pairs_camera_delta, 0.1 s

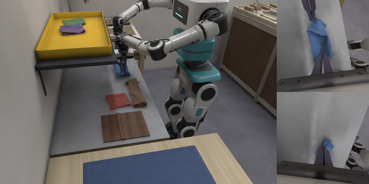R -156 -253 1600, -6 92 40, 97 -3 22, 3. L -104 -145 1479, -6 68 73, 98 -11 18, 8. Base. Camera 756, 1 -83 -56

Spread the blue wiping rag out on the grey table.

R: grip=+3 | L: position x=-1 y=+3 z=+12 rotation rx=+0.8 ry=+0.0 rz=+0.0 grip=+1 | base forward=+0 left=+0 turn_left=+0.0
